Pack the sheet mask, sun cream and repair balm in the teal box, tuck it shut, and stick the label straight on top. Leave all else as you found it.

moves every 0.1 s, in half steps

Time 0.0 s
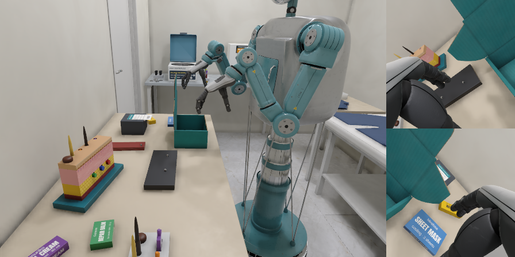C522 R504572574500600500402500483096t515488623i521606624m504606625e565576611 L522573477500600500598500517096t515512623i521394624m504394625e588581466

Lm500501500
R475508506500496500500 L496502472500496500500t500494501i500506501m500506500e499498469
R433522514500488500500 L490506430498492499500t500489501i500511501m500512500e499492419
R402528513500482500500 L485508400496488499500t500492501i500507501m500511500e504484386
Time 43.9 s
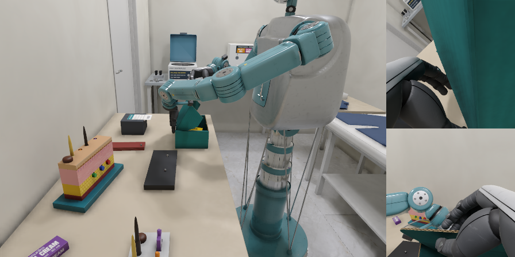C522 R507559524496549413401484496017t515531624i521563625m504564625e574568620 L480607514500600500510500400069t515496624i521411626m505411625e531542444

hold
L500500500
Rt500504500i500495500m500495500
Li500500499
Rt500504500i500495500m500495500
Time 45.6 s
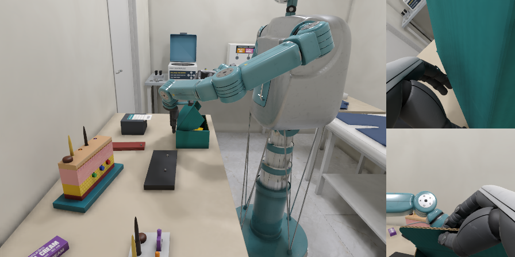C522 R512562524480548414410457497000t515541623i520552624m504555625e587571619 L480606514500600500510500400070t515496624i521410625m505411625e531542444

R525532501507504552500
R523536499507506552500
R518538499507506550500 Li501501501
R515542500507506550500
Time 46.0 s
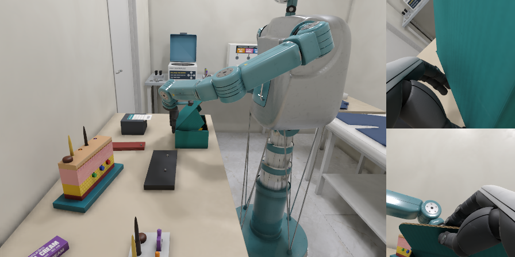C522 R517566524460538417432426498000t516541623i520553625m504554624e603574614 L480606514500600500510500400070t515496624i520410625m505411625e531542444

R508544500505508551500
R506546498504508549500t502525487i500479489m501493496 L502502501500502500500
R502546499505510544500i500479490m501492496 L502502501i502502500
R496546499506510542500
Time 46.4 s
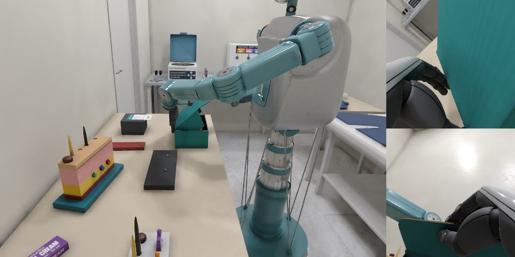C522 R520572524445521419464407500000t518544622i520555626m505554624e610577604 L480606514500600500510500401070t514496624i519410626m505411625e530542444

R491546498505510536500 Lt502500500i503502500
R487546498505510532500
R482544497504510528500 Lt503500500i504502500
R480540497504510526500 Lt504500500i504503500
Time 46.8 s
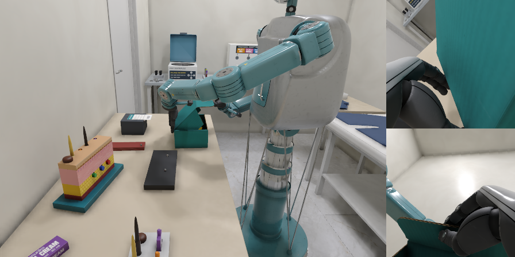C522 R519578524437506423489401501000t517543622i520555626m505558626e608580596 L479606514500600500510500401069t514496624i520411625m505411625e530542444

R485536498501508525500e465512473 L506502500t503500500i504502500
R487528498502508520500t504526487i499481491m500487494e466508485
R489518499
hold
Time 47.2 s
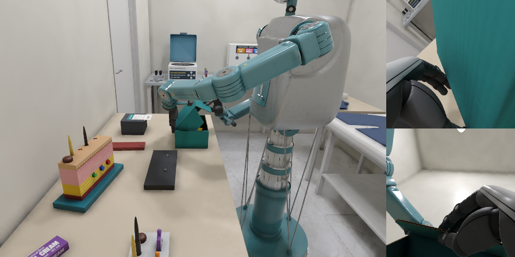C522 R518582524433496426505400501000t516541623i524552625m506559626e603581592 L480606514500600500510500401069t516496624i522411625m505411625e530541444

Li502501501
Rt505528485i495484492
R494508500502502493500t503516494i496490496m499492497 L504502501
R494512500502502487500t500501500i501499500m500499500 L502502501
